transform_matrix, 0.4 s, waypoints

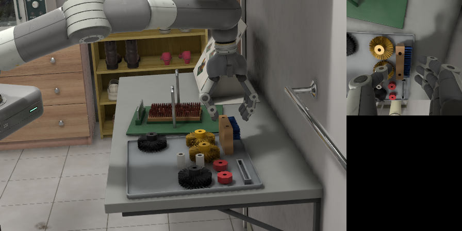R 668 323 118, 3 2 -100, 90 43 4, 61, tips 0 -43 176, 30 41 178, 0 41 178, -30 41 178. Camera 1124 -1166 690, -37 86 -35, 93 37 -5
matrix: -0.427 0.904 0.031 0.668 0.904 0.426 0.019 0.323 0.004 0.036 -0.999 0.118; gripper: 0.061; thumb: 0.000 -0.043 0.176; index: 0.030 0.041 0.178; middle: 0.000 0.041 0.178; ring: -0.030 0.041 0.178

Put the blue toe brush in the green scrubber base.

matrix: -0.440 0.897 0.038 0.667 0.898 0.439 0.014 0.323 -0.005 0.040 -0.999 0.079
